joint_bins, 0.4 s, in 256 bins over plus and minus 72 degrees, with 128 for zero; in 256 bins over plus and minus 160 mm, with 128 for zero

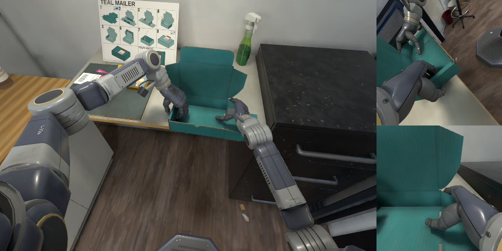R joints 28 24 -51 83 6 -34 59, 633 -68 919, 42 56 -72, 90 -34 27, 65, tips 28 8 124, 21 89 125, 4 87 125, -12 83 122, -27 87 110. L joints 23 76 -84 44 105 -79 -83, 586 139 919, 2 14 -99, 16 98 14, 24, tips 15 -28 124, 19 -66 124, 4 -68 124, -12 -66 121, -28 -67 109. Torso joints 621. Base. Head 8 52. Camera 107 11 1475, 61 9 -79, 14 -99 0

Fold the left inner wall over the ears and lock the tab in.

128 128 128 128 128 128 128 178 128 128 128 128 128 128 128 128 128 128 128 128 128 128 128 128 128 128 128 128 128 128 158 128 131 128 130 113 127 128 124 129 128 123 128 128 122 128 128 128 128 128 128 128
